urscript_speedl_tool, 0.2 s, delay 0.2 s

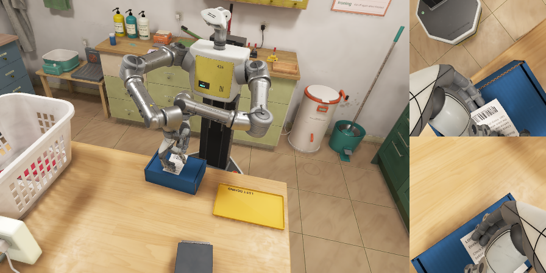R -61 817 814, 57 82 -4, -82 57 -12, 39, tips 14 23 134, 25 79 136, 6 79 135, -11 79 131. L -57 809 896, -19 58 -79, -14 -82 -56, 30, tips 15 -28 134, 25 -74 135, 7 -74 136, -12 -74 132. Base. Camera 927, 4 63 78, 100 -7 0

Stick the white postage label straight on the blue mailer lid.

speedl(in_tool([-0.003, 0.002, 0.001, 0.02, -0.01, 0.02]), a=5) # right
rq_move(156) # right
set_thumb([0.000, 0.000, 0.000]) # right
set_index([0.000, 0.000, 0.000]) # right
set_middle([0.000, 0.008, -0.002]) # right
set_ring([0.000, 0.000, 0.000]) # right
speedl(in_tool([0.000, 0.000, 0.000, 0.00, 0.00, 0.00]), a=5) # left
rq_move(181) # left
set_thumb([0.000, 0.000, 0.000]) # left
set_index([0.000, 0.000, 0.000]) # left
set_middle([0.000, 0.000, 0.000]) # left
set_ring([0.000, 0.000, 0.000]) # left
set_base([0.000, 0.000, 0.00])
